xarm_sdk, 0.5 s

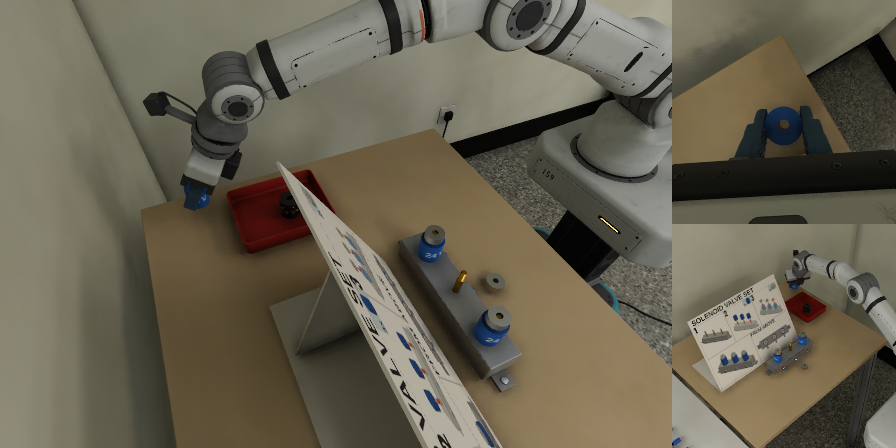R 868 -198 49, 41 -22 -89, -47 -88 0, 32. Base. Camera 854 316 514, -28 -58 -76, -90 43 1
arm.set_servo_cartesian([867.7, -197.7, 48.6, 179.7, -27.7, -27.7])
arm.set_gripper_position(249)
base.move(0.0, 0.0, 0.0)

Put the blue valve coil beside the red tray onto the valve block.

arm.set_servo_cartesian([780.8, -154.2, 112.7, 179.9, -27.8, -24.4])
arm.set_gripper_position(4)
